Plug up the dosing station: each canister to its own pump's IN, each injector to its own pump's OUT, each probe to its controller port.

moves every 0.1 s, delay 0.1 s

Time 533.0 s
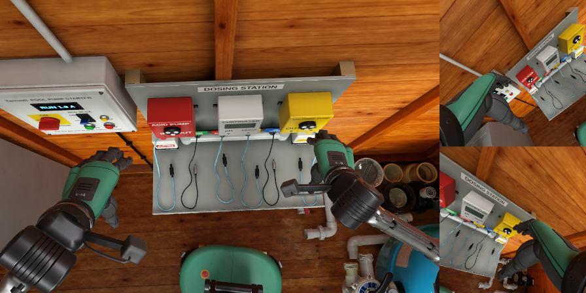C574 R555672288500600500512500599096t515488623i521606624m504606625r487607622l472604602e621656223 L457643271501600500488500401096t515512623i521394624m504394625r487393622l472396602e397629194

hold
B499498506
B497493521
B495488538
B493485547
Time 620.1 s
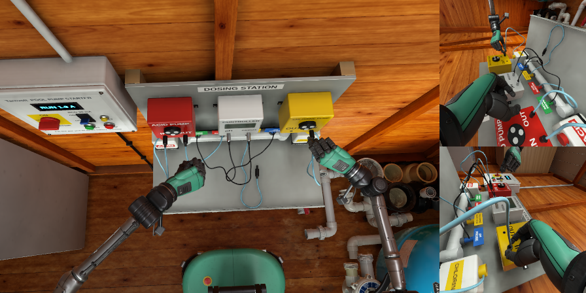C574 R580739320469541586418442498007t516531624i516563626m506544567r490541560l478541554e618718199 L486723300500563577400501500010t515471624i515435625m506457574r490460566l479461559e403685203

Rm500498504
R500500500m500499504r500500502
Rt499499500m500499503r500500502l500500502
Rm500500502
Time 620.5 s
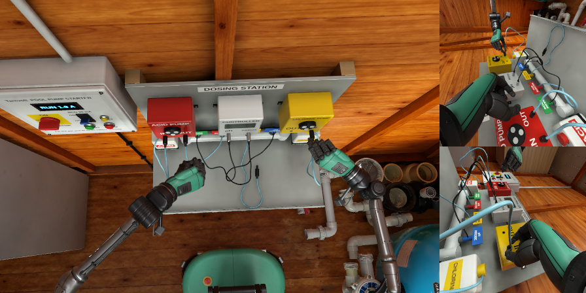C574 R580739320471539588418443498007t516531624i515564625m506543571r490541562l478541556e617720198 L486723300500563577400501500010t515471624i515435625m506457574r490460566l479461559e403685203

Rm500501502r500500502
hold
Rr500499503l501498502
Rt500502500i500498500
R500499500t500504500i501496500
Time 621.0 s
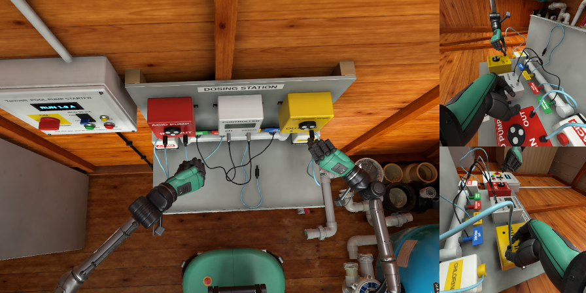C574 R580739320471539588418443498008t515530624i515564625m507544574r490541565l478540559e617720198 L486723300500563577400501500010t515471624i515435625m506457574r490460566l479461559e403685203

hold
Rt500504500i501496500
R499499500t500504500i500496500
Ri500496500
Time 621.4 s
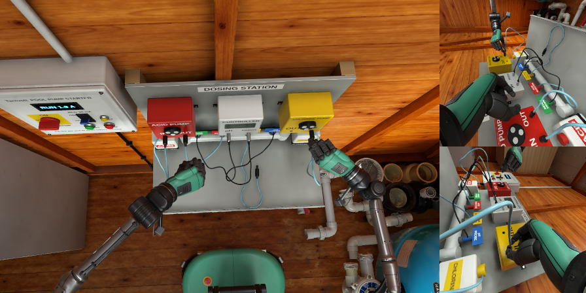C574 R580739320471539588418443498002t515535624i516560625m507544574r490540566l479539560e617720198 L486723300500563577400501500010t515471624i515435625m506457574r490460566l479461559e403685203

Rt500504500i500496500
Rt500504500i501496500
Rt500499500i500497500
Rt500507498i501493498r500500499
R500500500t501514495i502486495m500500497r500500497l500500498
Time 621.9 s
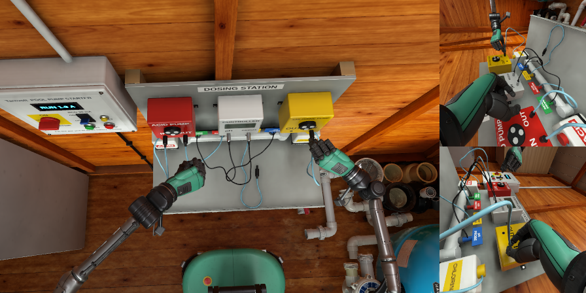C574 R580738320471539588418443498000t515537624i516555626m507544574r490540566l479539560e617720198 L486722300500563577400501500010t515471624i515435625m506457574r490460566l479461559e403685203

Rt501519493i503482492l501500497
Rm500500497r500500497
Ri503483493m500500497r500500497l501501497
R501500502m500500497
R501500504m500500497r499500497l500500498
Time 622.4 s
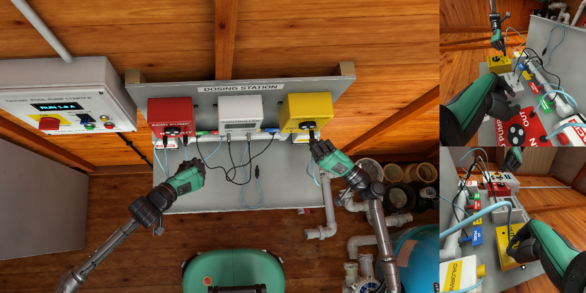C574 R580738320471539588418443498000t515538624i516555625m507544570r491540562l479539556e617720198 L486723300500563577400501500010t515471624i515435625m506457574r490460566l479461559e403685203

R501500506m500500497r499500497l500500498
R501500508
R501500509t501517494m500500497r500501497l500501498
R501500510
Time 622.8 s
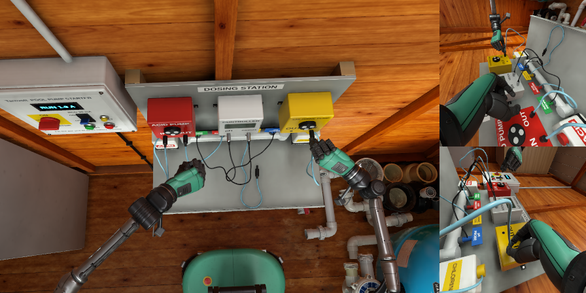C574 R580738320470539587418443498000t516539624i516555625m507544566r490540559l479540554e616719199 L486722299500563578400501500010t515471624i515435625m506457574r490460566l479461559e403685203

R501500511m500500497l500501498
R502500512
Rm500501498r500501499l500501499
hold
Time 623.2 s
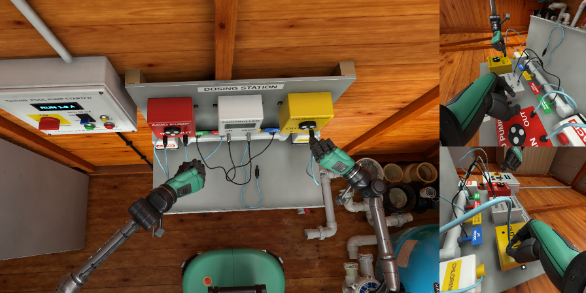C574 R580738321470539587418443497000t517539624i516555625m507544563r490541557l478541552e616719200 L486722299500563578400501500010t515471624i515435625m506457574r490460566l479461559e404685203

hold
R501501506r500501499
R500501501
R500501499
R500500498
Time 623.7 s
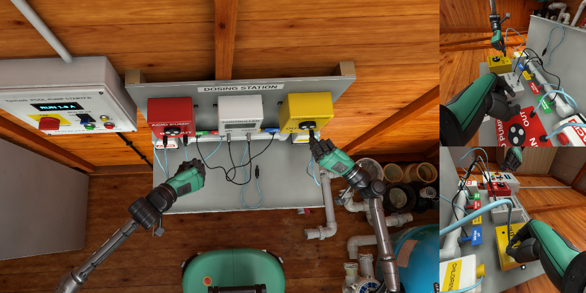C574 R580738320471539587418443498000t517539624i516555625m507545563r490542556l478541551e616719199 L486722300500563578400501500010t515471624i515435625m506457574r490460566l479461559e403685203

hold
R500500499
hold
hold
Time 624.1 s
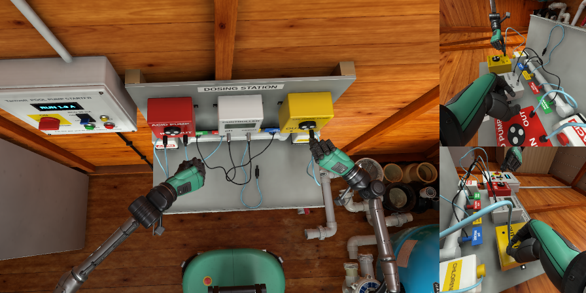C574 R580738320471539588418443498000t516539624i516555626m507545563r490543556l478541551e616720198 L486723300500563577400501500010t515471624i515435625m506457574r490460566l479461559e403685203

hold
R500498499t500511496i502489495m500500502r500500502l500500501
R502497495t500499499i500500499m500499505r500498506l500499503
R504495490t499492500i499508500m500497508l500499505
R505490479t500490500i499509500m499499508r500498507e515497480
R504486470500500499500i499509500e522493472
